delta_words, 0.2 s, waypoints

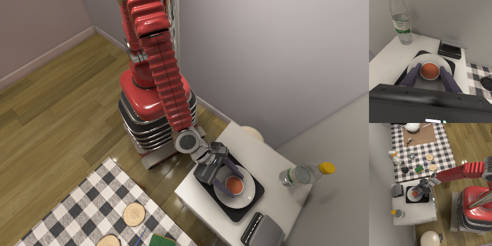R 185 636 70, 65 63 -42, -53 0 -85, 64. Camera 685, 1 90 44, 100 -1 0

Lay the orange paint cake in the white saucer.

R right 0 cw 1 open 10
